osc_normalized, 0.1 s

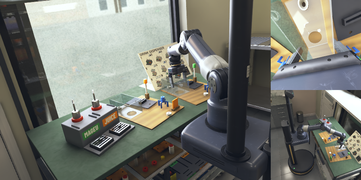R 600 -339 76, -14 2 -99, -13 -99 0, 102. Base. Camera -348 718 620, 75 -55 -37, -62 -77 -13

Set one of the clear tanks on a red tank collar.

[0.002, 0.004, 0.055, 0.000, 0.000, 0.000, -0.68, 0.000, 0.000, 0.000]
